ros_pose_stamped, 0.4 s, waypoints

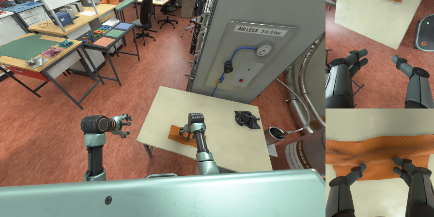R 418 -200 816, 0 0 -100, 39 92 0, 62, tips 0 -40 146, 12 39 146, -12 39 146. L 423 182 999, 39 -25 -88, -91 0 -41, 55, tips 0 37 145, 12 -35 147, -12 -35 146. Base. Head -3 55. Camera 124 -4 1588, 57 -3 -82, -5 -100 0
right_pose: {position: {x: 0.4176, y: -0.1998, z: 0.8164}, orientation: {x: -0.201, y: -0.980, z: -0.001, w: 0.000}}
right_gripper: {position: 0.0618}
right_thumb: {thumb_x: 0.0000, thumb_y: -0.0400, thumb_z: 0.1456}
right_index: {index_x: 0.0115, index_y: 0.0389, index_z: 0.1464}
right_middle: {middle_x: -0.0115, middle_y: 0.0388, middle_z: 0.1465}
left_pose: {position: {x: 0.4225, y: 0.1822, z: 0.9990}, orientation: {x: -0.666, y: 0.705, z: -0.234, w: 0.058}}
left_gripper: {position: 0.0549}
left_thumb: {thumb_x: 0.0000, thumb_y: 0.0368, thumb_z: 0.1452}
left_index: {index_x: 0.0115, index_y: -0.0355, index_z: 0.1466}
left_middle: {middle_x: -0.0115, middle_y: -0.0351, middle_z: 0.1464}
base: {forward: 0.0000, left: 0.0000, turn_left: 0.000}
head: {pan: -0.051, tilt: 0.960}

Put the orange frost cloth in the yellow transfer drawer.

right_pose: {position: {x: 0.4176, y: -0.1998, z: 0.7984}, orientation: {x: -0.197, y: -0.980, z: -0.001, w: -0.001}}
right_gripper: {position: 0.0615}
right_thumb: {thumb_x: 0.0000, thumb_y: -0.0405, thumb_z: 0.1455}
right_index: {index_x: 0.0115, index_y: 0.0385, index_z: 0.1464}
right_middle: {middle_x: -0.0115, middle_y: 0.0391, middle_z: 0.1465}
left_pose: {position: {x: 0.4229, y: 0.1825, z: 0.9982}, orientation: {x: -0.666, y: 0.705, z: -0.234, w: 0.058}}
left_gripper: {position: 0.0550}
left_thumb: {thumb_x: 0.0000, thumb_y: 0.0369, thumb_z: 0.1452}
left_index: {index_x: 0.0115, index_y: -0.0356, index_z: 0.1466}
left_middle: {middle_x: -0.0115, middle_y: -0.0353, middle_z: 0.1463}
base: {forward: 0.0000, left: 0.0000, turn_left: -0.001}
head: {pan: -0.053, tilt: 0.961}
